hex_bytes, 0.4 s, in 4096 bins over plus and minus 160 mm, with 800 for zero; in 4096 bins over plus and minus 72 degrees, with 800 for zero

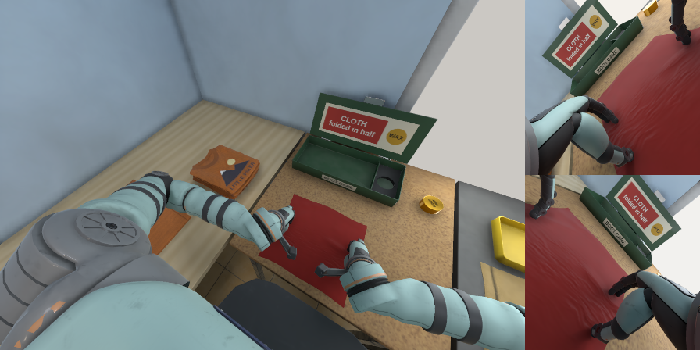R 201 571 141, 1 100 1, 52 -1 85, 57, tips 12 6 104, 18 70 105, 3 80 105. L 36 571 243, 1 100 1, -52 1 -86, 50, tips 13 -7 104, 18 -61 105, 3 -77 105. Base. Camera 583, -5 78 62, 100 6 0

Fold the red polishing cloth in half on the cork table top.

8008008008008008009388028CC7F28017AF7F37F67B37FD8028027F7800800800C698027A47EB8008537F17FF8547F9800800800
